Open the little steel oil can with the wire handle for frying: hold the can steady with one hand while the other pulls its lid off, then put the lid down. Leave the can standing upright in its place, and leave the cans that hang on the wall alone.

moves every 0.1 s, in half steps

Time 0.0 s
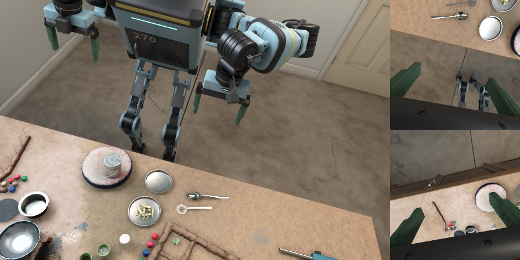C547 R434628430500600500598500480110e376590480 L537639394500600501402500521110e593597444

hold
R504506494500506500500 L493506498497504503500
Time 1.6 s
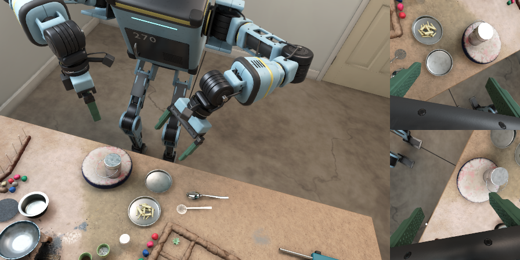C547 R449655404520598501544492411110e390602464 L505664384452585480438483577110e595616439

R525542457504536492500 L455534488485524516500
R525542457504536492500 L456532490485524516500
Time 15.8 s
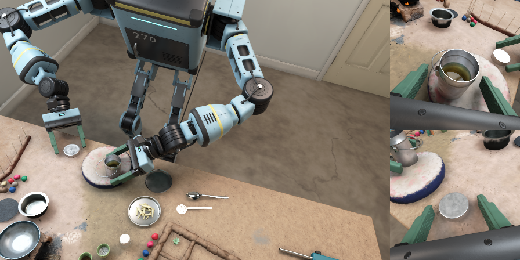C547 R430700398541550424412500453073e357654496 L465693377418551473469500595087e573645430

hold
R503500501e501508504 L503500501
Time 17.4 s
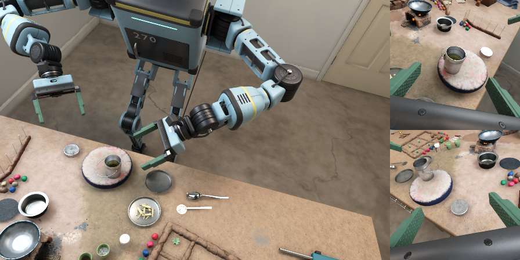C547 R424675410541550424412500453110e349642508 L485675384418551473469500595110e595634438

L500500500
hold
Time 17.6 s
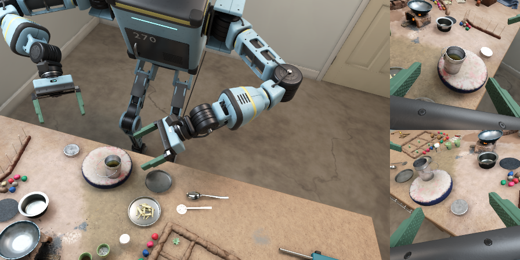C547 R424675410541550424412500453110e349642508 L485675384418551473469500595110e595634438

hold
hold
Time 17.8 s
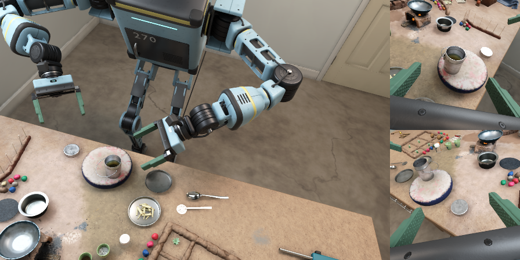C547 R424675410541550424412500453110e349642508 L485675384418551473469500595110e595634438

done
